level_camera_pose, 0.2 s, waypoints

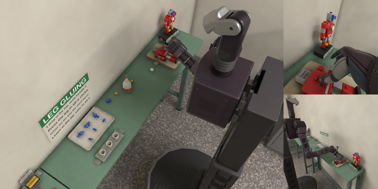R 151 1176 1185, -34 86 37, 55 -13 82, 44, tips 16 1 104, 13 78 105, 5 37 62, -9 34 55, -18 33 50. Base. Camera 1228, 0 81 58, 100 0 0
R538794546466586537555487582044t500500500i500500500m500500500r500500500l500500500 B500500500

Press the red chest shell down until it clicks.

R537798546467587537555486582044t495500500l501500500
